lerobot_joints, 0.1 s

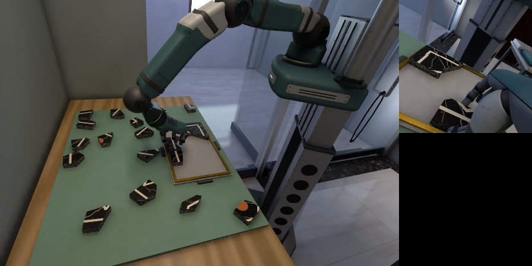R joints -39 76 63 80 -158, 445 278 48, 9 -22 -97, -93 -37 -1, 25, tips 15 19 124, 15 73 125, 6 44 63. Torso joints 808. Base. Camera 261 866 515, 13 -82 -56, -97 -23 11
{"j1.pos": -39.0, "j2.pos": 75.7, "j3.pos": 62.9, "j4.pos": 80.1, "j5.pos": -158.0, "grip.pos": 26, "thumb_x.pos": 14.9, "thumb_y.pos": 18.8, "thumb_z.pos": 124.3, "index_x.pos": 15.4, "index_y.pos": 72.8, "index_z.pos": 125.2, "middle_x.pos": 6.3, "middle_y.pos": 44.3, "middle_z.pos": 63.1, "t1.pos": 808.3, "forward.pos": 0.0, "left.pos": 0.0, "turn_left.pos": 0.0}

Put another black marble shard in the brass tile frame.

{"j1.pos": -39.1, "j2.pos": 76.4, "j3.pos": 62.4, "j4.pos": 79.9, "j5.pos": -158.0, "grip.pos": 10, "thumb_x.pos": 16.2, "thumb_y.pos": 29.2, "thumb_z.pos": 122.1, "index_x.pos": 16.4, "index_y.pos": 62.8, "index_z.pos": 123.3, "middle_x.pos": 6.3, "middle_y.pos": 43.8, "middle_z.pos": 63.7, "t1.pos": 808.4, "forward.pos": 0.0, "left.pos": 0.0, "turn_left.pos": 0.0}
